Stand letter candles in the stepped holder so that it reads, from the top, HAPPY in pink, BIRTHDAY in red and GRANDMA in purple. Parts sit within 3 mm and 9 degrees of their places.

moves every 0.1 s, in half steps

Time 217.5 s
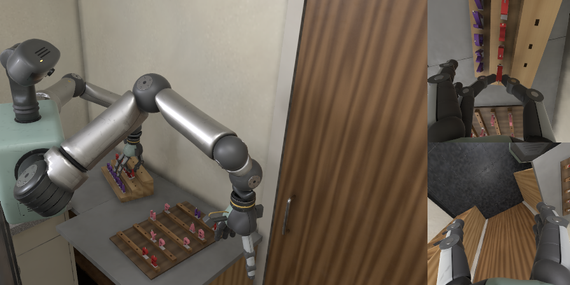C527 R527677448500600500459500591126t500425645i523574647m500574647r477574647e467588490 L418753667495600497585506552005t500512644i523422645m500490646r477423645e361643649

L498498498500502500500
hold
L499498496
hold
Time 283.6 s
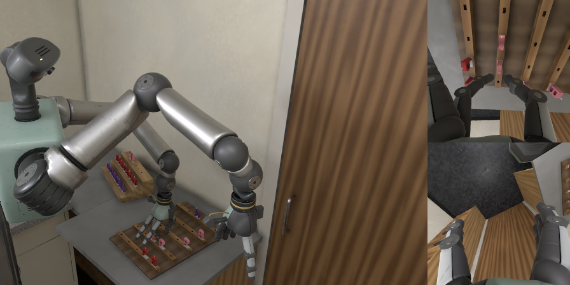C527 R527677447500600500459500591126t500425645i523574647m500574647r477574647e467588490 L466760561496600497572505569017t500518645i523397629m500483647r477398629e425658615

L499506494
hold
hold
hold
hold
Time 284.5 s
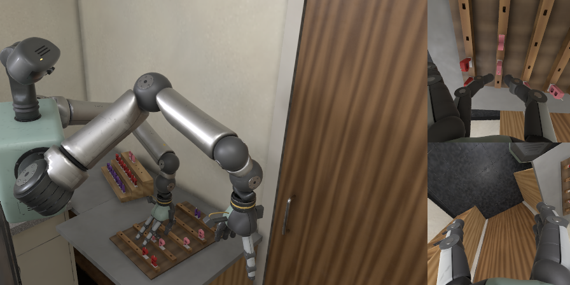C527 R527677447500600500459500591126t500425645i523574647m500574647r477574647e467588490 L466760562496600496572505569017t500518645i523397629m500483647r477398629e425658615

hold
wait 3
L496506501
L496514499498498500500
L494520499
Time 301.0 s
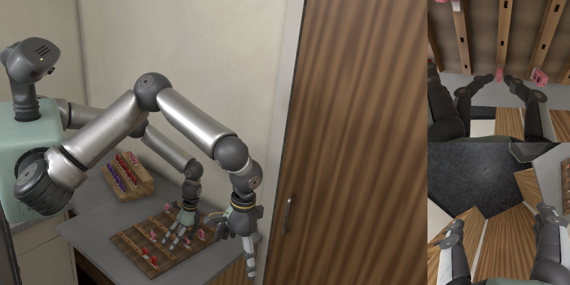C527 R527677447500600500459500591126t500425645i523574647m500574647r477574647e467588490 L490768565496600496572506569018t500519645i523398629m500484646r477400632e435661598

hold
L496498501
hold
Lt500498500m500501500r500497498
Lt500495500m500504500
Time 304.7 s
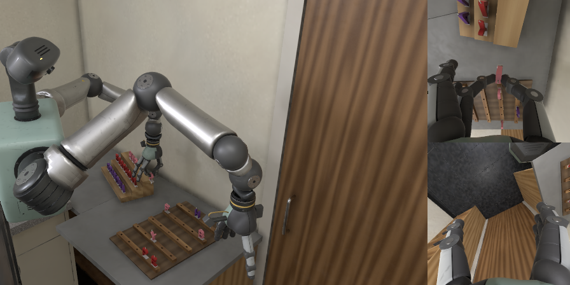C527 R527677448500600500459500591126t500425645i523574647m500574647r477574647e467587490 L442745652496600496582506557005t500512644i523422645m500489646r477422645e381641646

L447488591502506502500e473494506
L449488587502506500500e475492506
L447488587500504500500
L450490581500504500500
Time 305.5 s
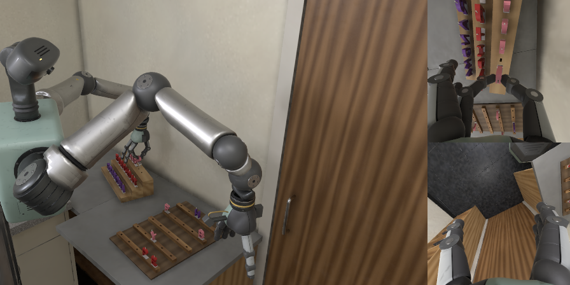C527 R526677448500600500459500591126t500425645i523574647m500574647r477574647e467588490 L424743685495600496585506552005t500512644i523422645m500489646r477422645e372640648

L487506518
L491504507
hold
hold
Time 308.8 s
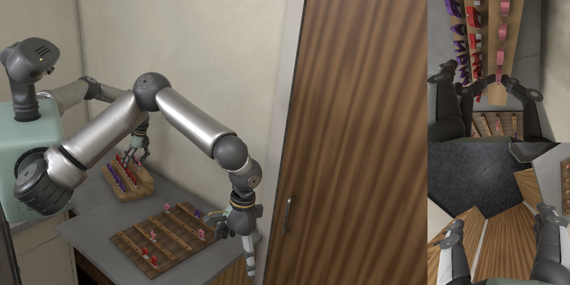C527 R527677448500600500459500591126t500425645i523574647m500574647r477574647e467588490 L423752687494600496586507551005t500512644i523422645m500489646r477422645e376645647

L499500496
L497500496
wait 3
Lt500496499m500507498
Lt500501500m500501500
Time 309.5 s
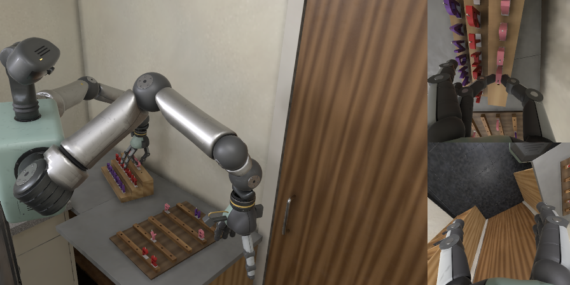C527 R527677448500600500459500591126t500425645i523574647m500574647r477574647e467588490 L423752687494600496586507551006t500512645i523422645m500489646r477422645e376645647

Lm500499500
hold
Lt500501500m500499500
Lt500502500i500498499m500499500r500498499
Lt500505500i500497499m500496500r500497499
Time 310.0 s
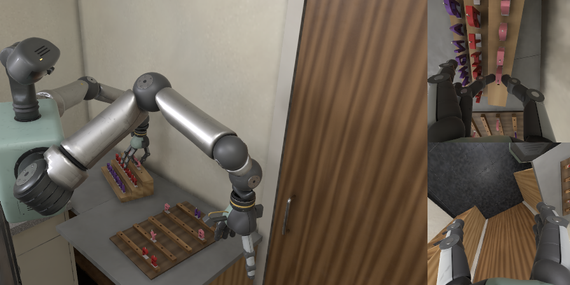C527 R527677448500600500459500591126t500425645i523574647m500574647r477574647e467588490 L423752687494600496586507551010t500514645i523421645m500487646r477422644e376645647

hold
Lt500503500i500491495m500498500r500491496
Li500487492m500499500r500487493
L499488496t500501500i500484489r500486492
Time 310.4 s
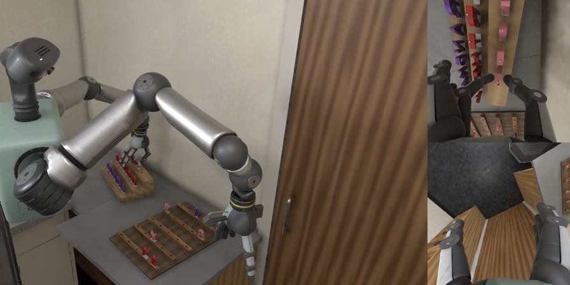C527 R527677448500600500459500591126t500425645i523574647m500574647r477574647e467588490 L423752687494600496586507551016t500518645i523411639m500484646r477411639e376645647

L499472494i500487491r500487491
L503460483i500490492m500499500r500490492
L507460467500498500500i500494495r500495496
L512468446500496500500r500496496
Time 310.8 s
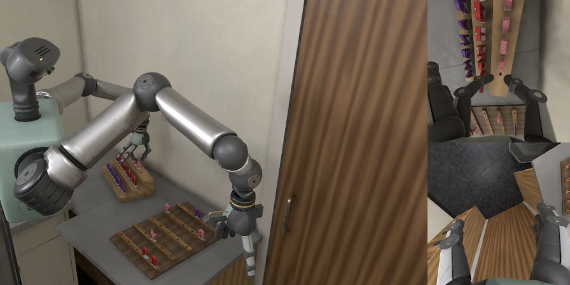C527 R526677448500600500459500591126t500425645i523574647m500574647r477574647e467588490 L424745682494600497585507552017t500518645i523399630m500483646r477401633e373641648

L520482420500496500500i500498498
L524496405500496500500r500496496e494494501
L527506399500494500500r500496496e504498497
L529510396500494498500r500496496e510502498
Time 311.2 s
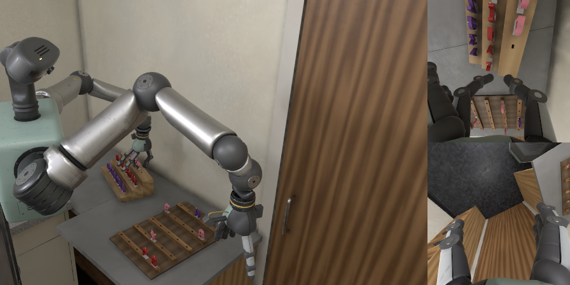C527 R526677448500600500459500591126t500425645i523574647m500574647r477574647e467588490 L430745661494600497583507555018t500518645i523398629m500483646r477402633e370640648

L528512392500494498500
L528512394500494500500
L528514394500494500500
L528512394500494498500
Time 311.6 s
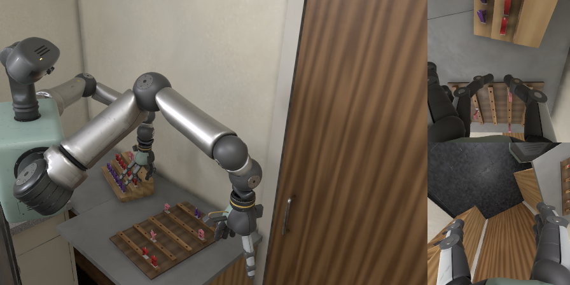C527 R527677448500600500459500591126t500425645i523574647m500574647r477574647e467588490 L436748638495600497580506559018t500518645i523398629m500483646r477402633e374642647

L526512395498494498500r500496496
L528512394500494500500
L528512394500494500500e562510482
L528514392
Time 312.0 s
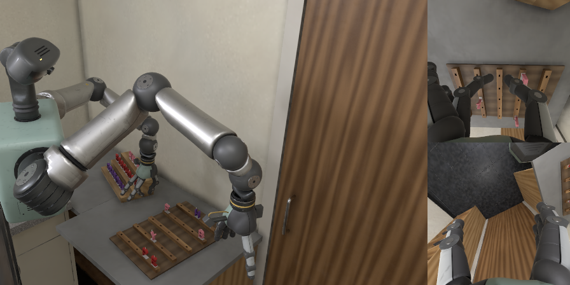C527 R527677448500600500459500591126t500425645i523574647m500574647r477574647e467588490 L443751615495600496578506563018t500518645i523398629m500483646r477403634e385645645

L529512396500496500500r500496496
L528514394500494498500
L526514395500494498500
L525516401500494500500
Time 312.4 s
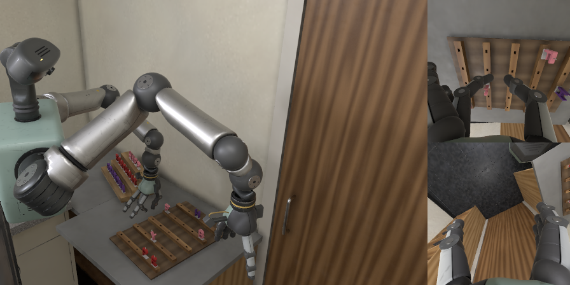C527 R527677447500600500459500591126t500425645i523574647m500574647r477574647e467588490 L449755592496600496575506566018t500518645i523398629m500483646r477403634e400650638

L523514411500494500500r500496497
L520514422500496498500e556514459
L516514433500496498500e547514462
L511514452r500496496
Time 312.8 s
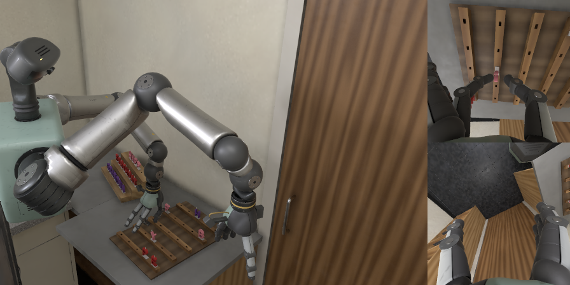C527 R527677447500600500459500591126t500425645i523574647m500574647r477574647e467588490 L453758576496600496572506569018t500518645i523398629m500483646r477401632e412654629

L505516469
L502512484r500496497
L499506492
hold
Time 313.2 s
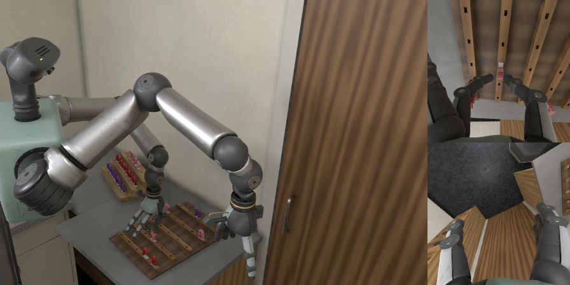C527 R527677447500600500459500591126t500425645i523574647m500574647r477574647e467588490 L454761573496600496572506569018t500518645i523398629m500483646r477398630e415657626

L498498500r500499499
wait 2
L498498500
L497498505
hold
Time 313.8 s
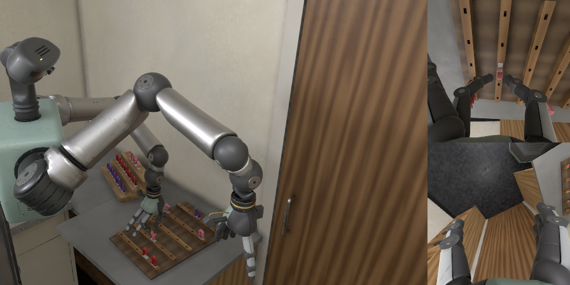C527 R527677447500600500459500591126t500425645i523574647m500574647r477574647e467588490 L454761573496600496572506569018t500518645i523398629m500483646r477398629e415656626

hold
hold
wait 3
L498506500500498500500
L498514500
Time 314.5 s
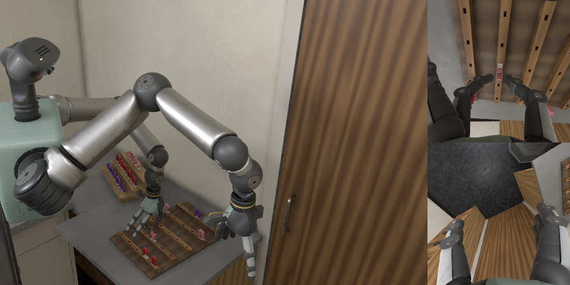C527 R527677447500600500459500591126t500425645i523574647m500574647r477574647e467588490 L454762573496600496572506569018t500518645i523398629m500483646r477398629e415657626

L496520501
L496522501
L496522501
L498518500
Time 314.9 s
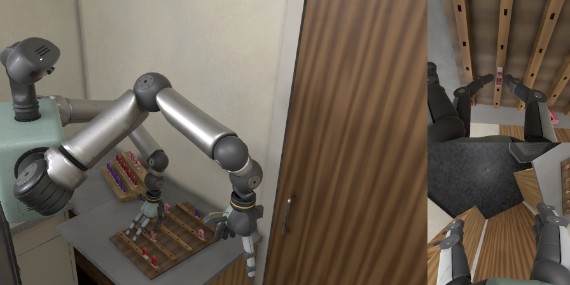C527 R527677447500600500459500591126t500425645i523574647m500574647r477574647e467588490 L454767574496600496572506569018t500518645i523398629m500483646r477398629e415660625

L498514498
L498508498
hold
L498500500
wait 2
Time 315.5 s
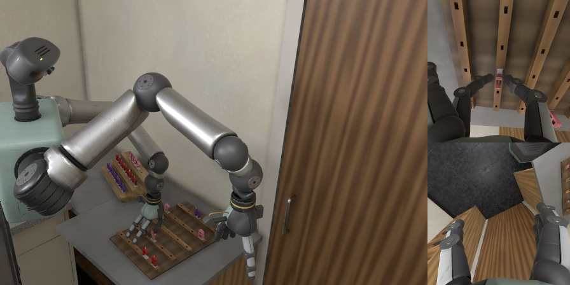C527 R527677447500600500459500591126t500425645i523574647m500574647r477574647e467588490 L454769574496600496572506569018t500518645i523398629m500483646r477398629e415661625

Lt500499500m500501500
Lt500495500m500504500
hold
Lt500495500m500504500
Lt500495500m500504500
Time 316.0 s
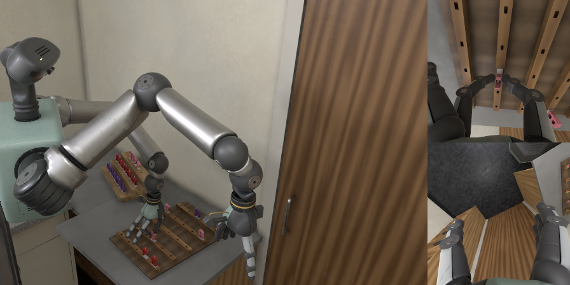C527 R527677447500600500459500591126t500425645i523574647m500574647r477574647e467588490 L454768574496600496572506569009t500514645i523398629m500487646r477398629e415661625

Lt500495500m500504500
Lt500499500m500500501
Lt500497499i500501501m500506498r500501501
Lt500494497i500504503m500511495r500505504
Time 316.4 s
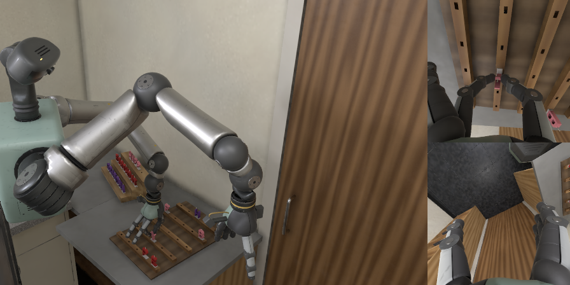C527 R527677447500600500459500591126t500425645i523574647m500574647r477574647e467588490 L454768574496600496572506569007t500512645i523398629m500488647r477398630e415661625

Lt500491496i500506505m500515493r500506505
L498496500i500506505r500506505
L498486500t500491496i500506505m500514494r500506505
L498476500i500506505r500506505
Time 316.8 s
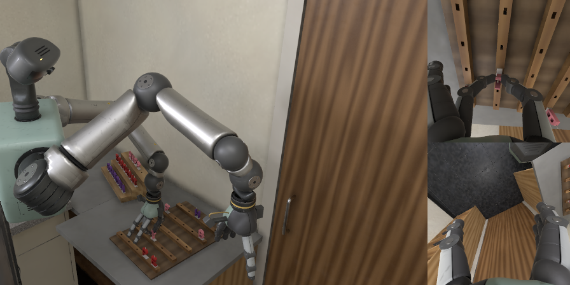C527 R527677447500600500459500591126t500425645i523574647m500574647r477574647e467588490 L454767574496600496572506569005t500511645i523405635m500489646r477405636e415660625

L496468503i500507504r500507505
L495466507i500507504r500506504
L491470524500502500500i500507504
L488478540i500507504r500504502
